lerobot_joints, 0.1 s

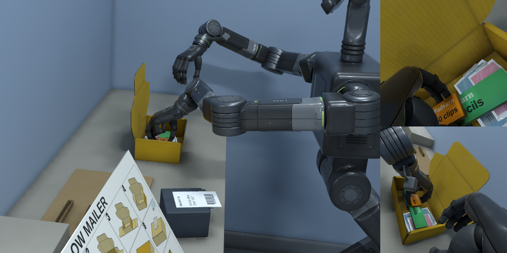R joints 65 67 -41 92 109 -74 -25, 491 -318 1023, -1 24 -97, 66 73 17, 39, tips 15 20 125, 21 74 125, 4 74 125, -12 75 121, -28 77 109. L joints 84 -3 -93 72 41 -77 83, 561 -117 862, 5 0 -100, -100 -1 -5, 37, tips 14 -17 125, 24 -69 126, 6 -70 126, -10 -43 56, -22 -41 51. Torso joints 262. Base. Camera 404 1346 1502, 4 -93 -37, -99 -7 8
{"right_j1.pos": 65.0, "right_j2.pos": 66.7, "right_j3.pos": -41.5, "right_j4.pos": 92.1, "right_j5.pos": 108.8, "right_j6.pos": -73.9, "right_j7.pos": -25.4, "right_grip.pos": 41, "right_thumb_x.pos": 14.9, "right_thumb_y.pos": 19.7, "right_thumb_z.pos": 124.5, "right_index_x.pos": 20.9, "right_index_y.pos": 74.1, "right_index_z.pos": 125.3, "right_middle_x.pos": 4.2, "right_middle_y.pos": 73.9, "right_middle_z.pos": 125.0, "right_ring_x.pos": -12.0, "right_ring_y.pos": 75.1, "right_ring_z.pos": 121.2, "right_little_x.pos": -27.7, "right_little_y.pos": 76.9, "right_little_z.pos": 109.2, "left_j1.pos": 84.1, "left_j2.pos": -3.1, "left_j3.pos": -93.1, "left_j4.pos": 71.8, "left_j5.pos": 41.5, "left_j6.pos": -77.0, "left_j7.pos": 82.8, "left_grip.pos": 39, "left_thumb_x.pos": 14.2, "left_thumb_y.pos": -17.5, "left_thumb_z.pos": 124.6, "left_index_x.pos": 23.6, "left_index_y.pos": -69.3, "left_index_z.pos": 125.8, "left_middle_x.pos": 6.1, "left_middle_y.pos": -69.7, "left_middle_z.pos": 125.9, "left_ring_x.pos": -9.8, "left_ring_y.pos": -42.7, "left_ring_z.pos": 55.9, "left_little_x.pos": -22.0, "left_little_y.pos": -41.5, "left_little_z.pos": 50.8, "t1.pos": 262.2, "forward.pos": 0.0, "left.pos": 0.0, "turn_left.pos": 0.0}

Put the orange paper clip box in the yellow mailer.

{"right_j1.pos": 65.0, "right_j2.pos": 66.7, "right_j3.pos": -41.5, "right_j4.pos": 92.1, "right_j5.pos": 108.8, "right_j6.pos": -73.9, "right_j7.pos": -25.4, "right_grip.pos": 41, "right_thumb_x.pos": 14.8, "right_thumb_y.pos": 19.9, "right_thumb_z.pos": 124.5, "right_index_x.pos": 21.0, "right_index_y.pos": 74.5, "right_index_z.pos": 125.2, "right_middle_x.pos": 4.2, "right_middle_y.pos": 74.3, "right_middle_z.pos": 125.1, "right_ring_x.pos": -12.1, "right_ring_y.pos": 75.8, "right_ring_z.pos": 121.2, "right_little_x.pos": -27.8, "right_little_y.pos": 77.5, "right_little_z.pos": 109.3, "left_j1.pos": 84.0, "left_j2.pos": -3.2, "left_j3.pos": -93.1, "left_j4.pos": 71.5, "left_j5.pos": 41.5, "left_j6.pos": -76.8, "left_j7.pos": 82.7, "left_grip.pos": 41, "left_thumb_x.pos": 15.2, "left_thumb_y.pos": -15.5, "left_thumb_z.pos": 124.6, "left_index_x.pos": 23.6, "left_index_y.pos": -71.3, "left_index_z.pos": 125.8, "left_middle_x.pos": 6.1, "left_middle_y.pos": -71.7, "left_middle_z.pos": 125.9, "left_ring_x.pos": -9.9, "left_ring_y.pos": -41.4, "left_ring_z.pos": 55.8, "left_little_x.pos": -21.7, "left_little_y.pos": -41.5, "left_little_z.pos": 50.7, "t1.pos": 262.3, "forward.pos": -0.2, "left.pos": -0.2, "turn_left.pos": 0.0}
